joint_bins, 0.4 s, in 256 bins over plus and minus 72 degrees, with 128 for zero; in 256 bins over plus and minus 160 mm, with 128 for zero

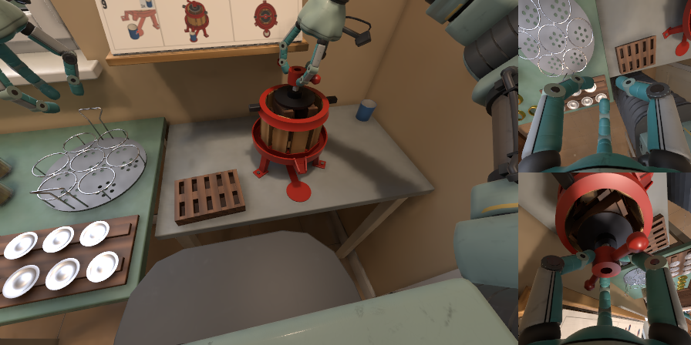R joints 108 38 -84 79 -110 116 69, 568 -202 283, 9 27 -96, -46 86 19, 36, tips 0 -24 145, 24 14 146, -24 14 145. L joints 130 46 -106 91 -97 116 -66, 485 258 329, 6 -15 -99, 31 -94 16, 37, tips 0 27 146, 22 -13 146, -23 -13 146. Torso joints 253. Base. Head -11 51. Camera 101 -15 523, 61 -12 -78, -19 -98 0

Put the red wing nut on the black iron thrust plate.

128 128 128 129 128 128 130 39 128 128 128 128 128 128 128 128 128 128 128 128 128 128 128 128 66 128 128 128 128 128 128 128 128 128 128 128 128 128 128 128
